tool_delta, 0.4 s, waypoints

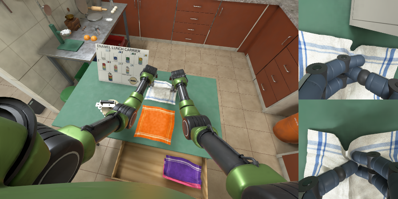R 190 797 594, 0 100 0, -20 0 -98, 0, tips 0 4 138, 12 13 144, -12 15 144. L 19 800 634, 0 100 0, 19 0 98, 0, tips 0 2 133, 12 13 138, -12 12 137. Base. Camera 1670, 0 85 53, 100 0 0

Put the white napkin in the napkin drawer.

R500500500500500500500t500520485i500479490m500476489 L497500504500500500527t500524505i500466512m500468512 B500500500
